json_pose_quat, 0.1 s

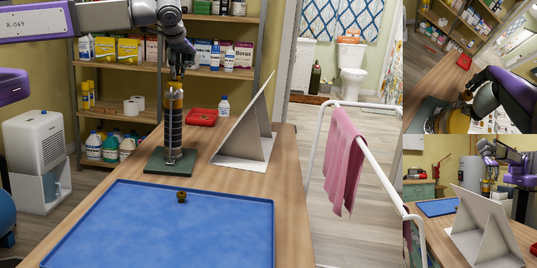R 620 265 285, 0 0 -100, 11 99 0, 33, tips 15 23 122, 24 71 123, 6 71 122, -8 32 78, -18 32 70. Base. Camera 908 -838 503, -17 92 -34, 98 19 5
{"arm": {"position": [0.620, 0.265, 0.285], "rotation": [0.000, -0.054, -0.999, 0.001], "gripper": 0.033, "thumb": [0.015, 0.023, 0.122], "index": [0.024, 0.071, 0.123], "middle": [0.006, 0.071, 0.122], "ring": [-0.008, 0.032, 0.078], "little": [-0.018, 0.032, 0.070]}, "base": [0.000, 0.000, 0.000]}

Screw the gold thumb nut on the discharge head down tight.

{"arm": {"position": [0.620, 0.266, 0.285], "rotation": [0.000, -0.055, -0.999, 0.000], "gripper": 0.032, "thumb": [0.015, 0.025, 0.122], "index": [0.024, 0.070, 0.123], "middle": [0.006, 0.070, 0.122], "ring": [-0.008, 0.031, 0.077], "little": [-0.018, 0.033, 0.071]}}
